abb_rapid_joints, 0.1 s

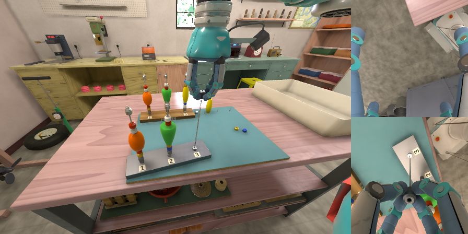R joints 61 64 -57 130 86 -94 -14, 342 -238 229, -1 -1 -100, -2 100 -1, 12, tips 0 -13 123, 13 0 123, 0 13 123, -12 0 124. L joints 88 60 -59 91 -79 107 -37, 476 258 403, 0 0 -100, 0 -100 0, 126, tips 0 73 123, 73 0 123, 0 -73 123, -73 0 123. Torso joints 589. Base. Head -32 34. Camera 151 -46 341, 70 -43 -57, -52 -85 0
T_ROB_R: MoveAbsJ [61.4,64.1,-57.2,129.9,86.0,-94.1,-14.2], vmax, fine, tool0;
T_ROB_R: g_MoveTo 12.1;
T_ROB_R: Set_thumb [0.0,-12.8,123.1];
T_ROB_R: Set_index [13.1,0.0,123.0];
T_ROB_R: Set_middle [0.0,12.7,123.2];
T_ROB_R: Set_ring [-11.6,0.0,123.7];
T_ROB_L: MoveAbsJ [88.4,60.0,-58.9,91.4,-78.7,106.7,-36.9], vmax, fine, tool0;
T_ROB_L: g_MoveTo 126.1;
T_ROB_L: Set_thumb [0.0,72.7,123.1];
T_ROB_L: Set_index [72.8,0.0,123.1];
T_ROB_L: Set_middle [0.0,-72.8,123.1];
T_ROB_L: Set_ring [-72.8,0.0,123.1];
Set_torso [588.8];
Set_base [0.0,0.0,0.0];
Set_head [-31.5,34.5];

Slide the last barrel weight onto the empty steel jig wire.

T_ROB_R: MoveAbsJ [60.1,63.6,-58.2,129.7,84.0,-93.3,-14.4], vmax, fine, tool0;
T_ROB_R: g_MoveTo 0.0;
T_ROB_R: Set_thumb [0.0,-11.1,122.3];
T_ROB_R: Set_index [10.0,0.0,121.4];
T_ROB_R: Set_middle [0.0,9.3,121.6];
T_ROB_R: Set_ring [-7.6,0.0,121.6];
Set_head [-31.5,34.4];
